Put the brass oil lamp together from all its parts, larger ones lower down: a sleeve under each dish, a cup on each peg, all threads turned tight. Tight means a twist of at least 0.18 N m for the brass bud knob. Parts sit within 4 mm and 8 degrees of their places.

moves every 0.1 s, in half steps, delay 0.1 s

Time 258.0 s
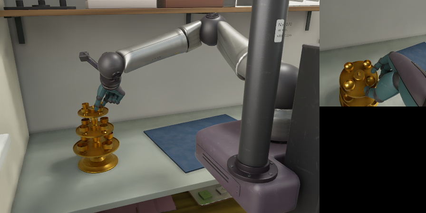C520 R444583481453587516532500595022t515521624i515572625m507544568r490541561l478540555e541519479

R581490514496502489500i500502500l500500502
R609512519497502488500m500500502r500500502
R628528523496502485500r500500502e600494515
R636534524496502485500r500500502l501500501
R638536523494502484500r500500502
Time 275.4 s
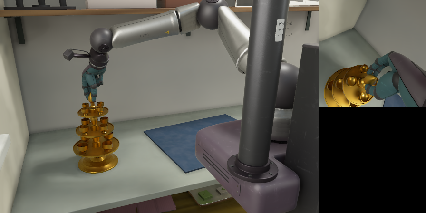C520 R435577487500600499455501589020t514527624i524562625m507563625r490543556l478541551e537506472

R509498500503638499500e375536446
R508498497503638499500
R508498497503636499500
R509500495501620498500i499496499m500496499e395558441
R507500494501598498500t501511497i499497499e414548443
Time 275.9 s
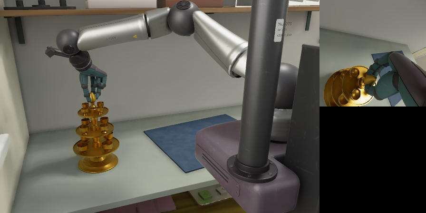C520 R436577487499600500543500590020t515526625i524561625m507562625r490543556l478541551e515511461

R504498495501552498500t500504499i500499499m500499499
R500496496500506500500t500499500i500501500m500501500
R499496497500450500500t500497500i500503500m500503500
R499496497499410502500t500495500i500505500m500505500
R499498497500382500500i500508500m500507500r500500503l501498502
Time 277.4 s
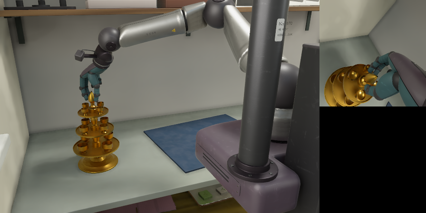C520 R436577486502600500419502559027t515526624i524568625m506568625r490540566l479539559e546507475

Rt499500500i500495500m500495500
R502496501499494502500i500495500m500495500
R503498499499524502500t500505498i499499499m500500499
R503498499500558500500t501511498i499498499m500499499r500500498l500500498
R503498497500590500500t501515496i499497498m500497498r500500497l500500497e447436455
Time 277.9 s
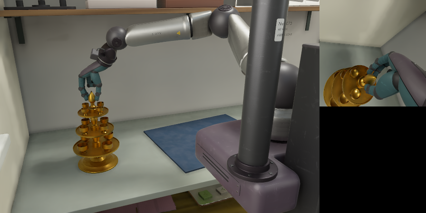C520 R435577486500600500406500535022t515526625i525563626m506564626r490540566l479539560e550512479

R503498499500614500500i499495499m500495498l501500497
R502498501502628501500t502512497i499494499m500494498r500500497l501501497
R502496501502634501500r500500497
R502496501504636502500i499494498l500500498
R502496501503638499500r500500497l500500498
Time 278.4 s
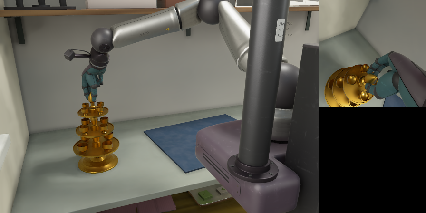C520 R435577486501600499452501588020t515529624i524564626m506565625r490540562l479540556e537502469

R502496501503638499500
R503496499503638499500r500501497l500501498
R503496499503636499500
R503496497501624498500
R503498497501606498500t504513496i499496499m500496498r499501498l500501498
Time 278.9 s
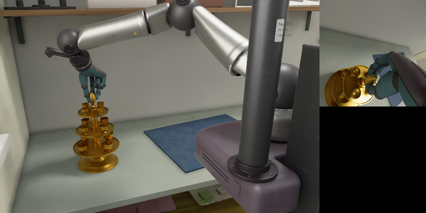C520 R435577487499600500539501592021t514528625i524563625m506564625r490541558l479540553e514507459

R503498497501574498500
hold
Rt505513497m500494498r500502499
hold
hold
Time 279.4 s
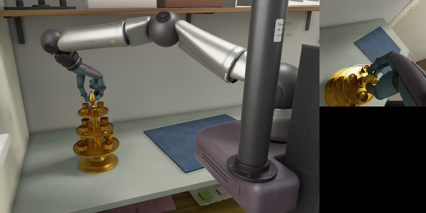C520 R435577486500600501577500563020t514529624i524564625m506565625r490542556l478541551e503517453

hold
R504498500498486499500t502508498i499496499m500496499
R504498500498466499500t500502500i500499500m500499500
R504496500499432502500t500498500i500501500m500502500
R503498499499400502500t500497500i500504500m500504500e580438546
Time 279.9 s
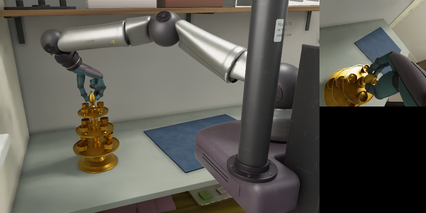C520 R435577486501600500576499565021t515529624i524564625m506565625r490543556l478541551e503516453

R503498497500378500500t500496500i500505500m500504500
R504498495500368500500i500504500
R505498493500364500500
R505498493500364500500
R505498493500362500500r500498504l500500503
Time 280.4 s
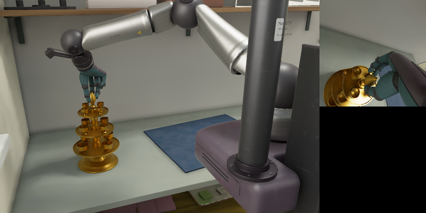C520 R435577487500600500510500599030t515524625i524569625m506569626r490543556l478541551e521504462

R504498495500362500500r500499503l500499503e618506560
R503496497499364502500r500498507l501498506
R503496497499368502500t500506500i500495500m500495500r500498508l501498507
R503494499501384503500
R504494502500404504500t500506500i500495500m500494500
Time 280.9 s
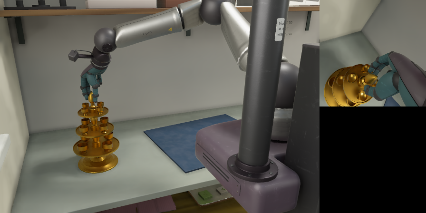C520 R435577486502600500429501570029t515524625i524568625m506568626r490541563l479539557e543504473

R502494501500436504500t499505500i500499500m500500499
Rt499504499i499498500m500497499
R503496499499498502500t500509497i499496499m500496498r500500498l500500498
R502498501500526500500t500512496i499495498m500494498r500500497l501500497
R503498499500562500500t499509498i500496499m500496499
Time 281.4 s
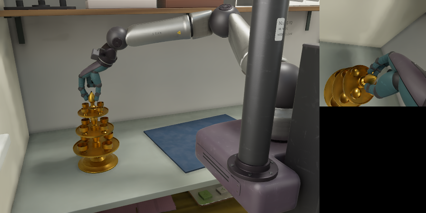C520 R435577486500600500406500534022t516528625i524565626m506565626r490540566l479539560e550512479

R503498499500592500500t499509498i500497499r500500497l501500497e444436454
R503498499500616500500r500500497
R502498501502628501500l500500498
R504498502502634501500t502509497m500495498r500500497l500500498
R504496502502636501500t502511497i499496499m500494498l500500498
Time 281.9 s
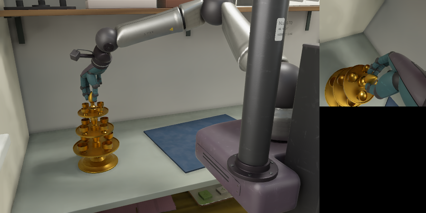C520 R435577486501600499439501579021t514529625i524564625m506566626r490540561l479539555e540502471

R504496500502638501500t502512497r500501497l500501498
R503496499503638499500l500501498
R503496499503638499500r500501498
R503496497503636499500r500501498l500501498
R503496497503620499500
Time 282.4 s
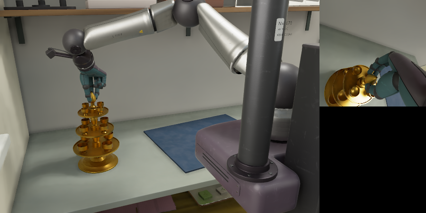C520 R435577487500600499524501597021t515528624i524564625m506565625r490540558l479540552e518505460

R505498498501600498500t502511497i499497499m500496498
R506498496501556498500t501504499i500499500m500498499l500500501
R505498498500510500500t500499500i500501500m500501500r500499501l500499501
R505496498500456500500t500497500i500503500m500502500
R505496498500414500500t500495500i500504500m500504500r500500501
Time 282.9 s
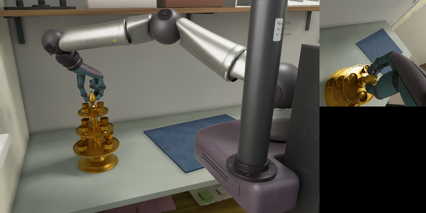C520 R435577487500600500573500568023t515528624i524565625m506566626r491541557l478541552e504515453

R503496497500384500500
R503498497500370500500e608438551
R504498495500364500500i500501500r500500503l500500503
R504498495500364500500t501500500i500501500r500499504l501499503
R504498495500364500500
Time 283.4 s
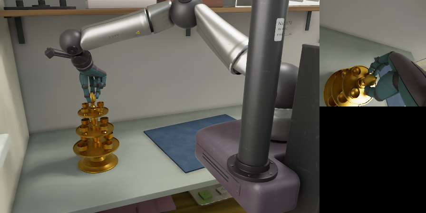C520 R435577487500600500523500597031t514523624i524568625m506570626r491541558l478540552e520503461

R502498494499364502500t500501500r499501504l501498503
R503496497499364502500t500501500r499501504
R503496497499366502500t500503500i500498500m500497500r500500504l500500504
R503496499500380504500t500505500i500495500m500494500e586568563
R502494501500400504500t500505500
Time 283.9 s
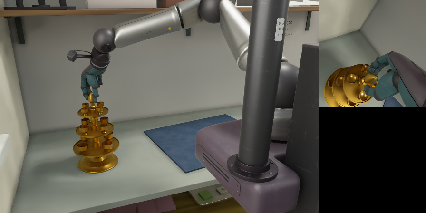C520 R435577486502600500438501578031t515524624i524569625m506570626r490541564l479538557e542502472

R501494503500430504500t500505500i500495500m500497500
Rt500505500i500499500m500500499
R503496499499492502500t500504499i499498500m500497499
R503498499499520502500t500508497i499497499m500495498r500501498l500501498
R503498499500552500500r500500497l501500497
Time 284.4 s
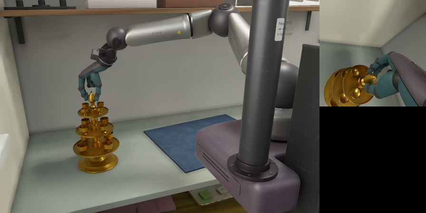C520 R435577486500600500406500534023t516528625i524565626m506566626r491540566l479539559e550512479

R503498499500582500500t499510498i500495499m500494499
R503498499500608500500i500496499r499500497l501501497
R503498499502624501500t501509498r499500497l501500498e409448439
R503498499502632501500t502510498m500494498l500500498
R502498501502636501500t503511497i499496499m499493497r500500497l500500498
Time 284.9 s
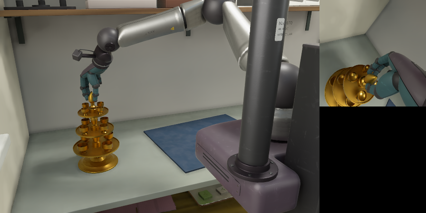C520 R435577486501600499435501576021t514529624i524564625m507565626r490540561l479540555e541501471

R502498501502638501500t502512497i499495499l500500498
R503498499503638499500r500501497l500501498
R504496500503638499500l500501498
R505496498501638498500t503513497r500501498
R505498498501628498500r500501499l500501499
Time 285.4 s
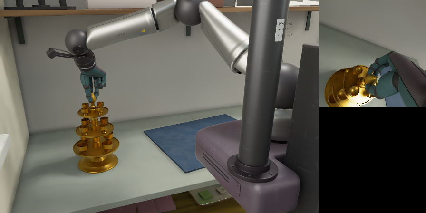C520 R435577487499600500518501598020t514528625i524563625m506564625r490541558l478540552e519503460

R504498495501610498500
R504498495501580498500
Rr500501499l500501499
R505498498498524499500
Rt503509498i499497499m500495499r500501499
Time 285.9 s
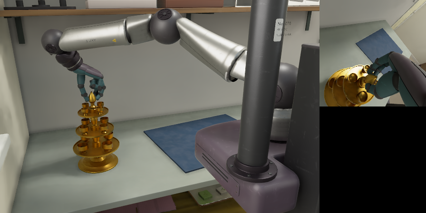C520 R435577487500600501576500565020t514529625i524563626m506565626r490542557l478541551e503515453

R503498497i499496499
R503498497500500500500t502509498l501500501
hold
hold
hold
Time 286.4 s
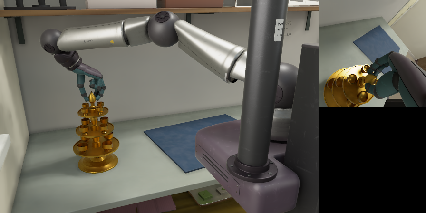C520 R435577486500600500578500562021t516529625i524564626m506565626r490542556l478542551e502516452

R503498497500484500500t500505499i500498499m500497499
R504498500500466500500t499500500i500499500m500499500
R504498500500432500500t500498500i500502500m500502500
R504498500500402500500t500496500i500504500m500505500
R503498499500380500500t500495500i500507500m500507500r500499502l500499501
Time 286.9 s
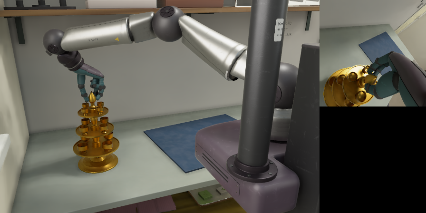C520 R435577487500600500564500577024t516527625i524565626m506566626r490542556l478542551e505513454

R503498497500368500500t499495499i500505499m500504499r500497503l500498503
R504496495500364500500t499498499r500498506l501497504e617448553
R504496495499364502500t500501500i499500500r500499504l500498505
R504496495499364502500m501499500r500500503l500500503
R504496495499364502500t500501500r500500502l500500503
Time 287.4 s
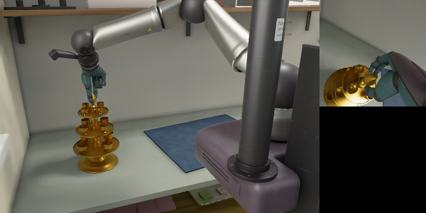C520 R435577487501600500483500599033t515523624i524571625m506571625r490540561l478539556e526501463

R504498495499364502500i500499500r500500502
R503496497501368503500t500505500i500495500m500495500r500500504l501500503
R504496502500384504500i500494500m500495500
R503494503500404504500m500495500
R501494503500436504500t500505500i500499500m500500499
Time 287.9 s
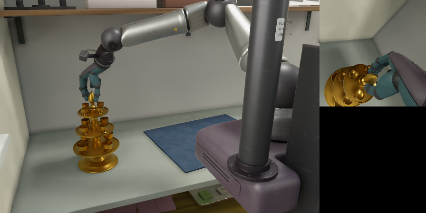C520 R436577486501600500414501552024t515527625i523567626m506567626r490540566l479539560e546505474

R502496501501466503500t500503499i500498499m500498499
R503496499499498502500t500507498i500496499m500497499r500500498l500500498
R503498499500526500500t500511496i500494498m500494498r500500497
R503498499500560500500t500512497l501500497
R503498499500590500500i499495499r500500497e445434452
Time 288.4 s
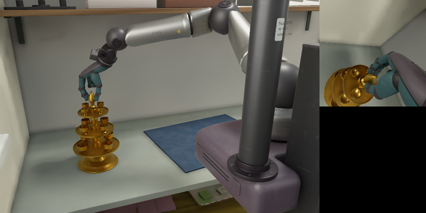C520 R435577486500600500408500540021t515528624i524564625m507565625r490540564l479539558e550510478

R503496499500612500500r500500497l501500497
R503496499502626501500t502511497
R502496501502632501500m499494498r500500497l500500498
R502496501502636501500r500500497l500500498
R502496501502638501500
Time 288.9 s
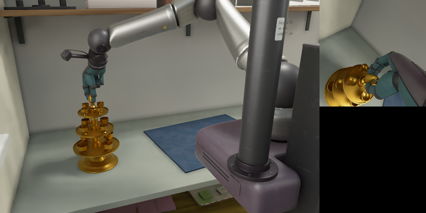C520 R435577486500600499460501592021t515529624i524564625m506565625r491540560l479540555e536499468

R503496499503638499500t502512497m500495499r499501498l500501498
R503498499503638499500
R503498497501638498500
R503498497501624498500t503512497r500501499l500501498
R503498497501604498500t503511497m500496498
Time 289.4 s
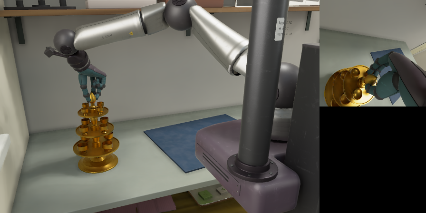C520 R435577487499600500547501588021t514528624i523563625m506564625r490540558l479541553e514506458

R503498497501562498500t501505499i500498499m500498499l500500499
R505498498500516500500t500499500i500501500m500501500r500499501l500499501
R505498498498462499500t500497500i500502500m500502500
R505498498498418499500t500495500i500504500m500504500
R503498497500388500500
